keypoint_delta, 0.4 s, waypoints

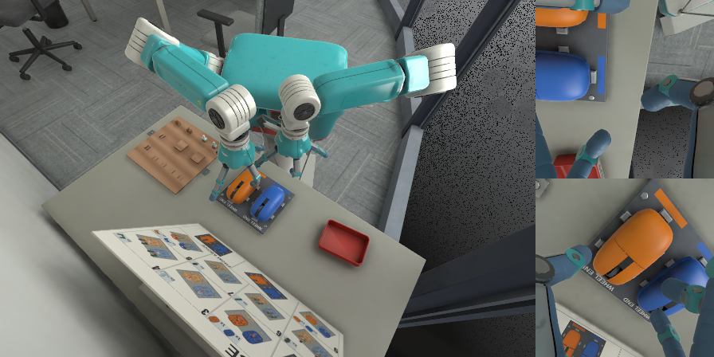R -61 548 361, 0 100 1, 80 1 -61, 73, tips 0 -44 123, 94 0 111, 0 43 123, -94 0 111. L 68 555 396, 1 100 0, -22 0 98, 39, tips 0 26 111, 97 0 108, 0 -26 111, -97 0 108. Base. Camera 644, 2 84 53, 100 -2 0

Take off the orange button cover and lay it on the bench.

R500532501497500504503500498t500500500i503500497m500500500r497500497 L489533497498500505500500496t500501500i500500500m500500500r500500500 B500500500
